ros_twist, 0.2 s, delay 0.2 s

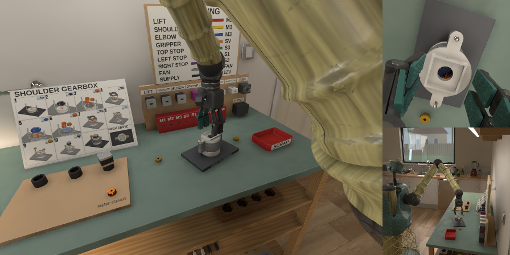R 162 -734 942, 0 1 -100, 42 -91 -1, 62. Camera 365 -162 1263, -20 -86 -47, -97 24 -3

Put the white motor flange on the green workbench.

twist: {linear: {x: -0.011, y: 0.002, z: -0.022}, angular: {x: 0.00, y: 0.00, z: 0.00}}
gripper: {position: 0.062}
